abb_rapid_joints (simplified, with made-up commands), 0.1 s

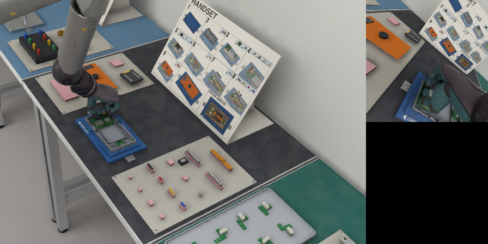R joints 12 78 22 113 17 -48 -30, 468 75 24, -1 0 -100, 100 0 -1, 2, tips 17 33 107, 18 57 108, 7 43 72, -10 41 64, -21 39 57. Torso joints 865. Base. Camera -64 -952 979, 48 59 -64, 81 -58 7
MoveAbsJ [11.8,77.6,21.5,112.6,17.2,-48.1,-29.7], v10, fine, tool0;
g_MoveTo 2.0;
Set_thumb [17.4,32.9,106.6];
Set_index [18.4,56.7,108.3];
Set_middle [6.6,43.2,71.7];
Set_ring [-9.8,40.7,63.8];
Set_little [-21.3,39.0,57.4];
Set_torso [864.6];
Set_base [0.0,0.0,0.0];

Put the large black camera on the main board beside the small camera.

MoveAbsJ [11.7,78.5,21.3,111.8,16.7,-48.3,-29.5], v40, fine, tool0;
g_MoveTo 0.6;
Set_thumb [17.4,33.7,106.0];
Set_index [18.7,55.0,107.5];
Set_middle [6.5,43.2,71.6];
Set_ring [-9.9,40.9,63.7];
Set_little [-21.1,38.9,57.3];
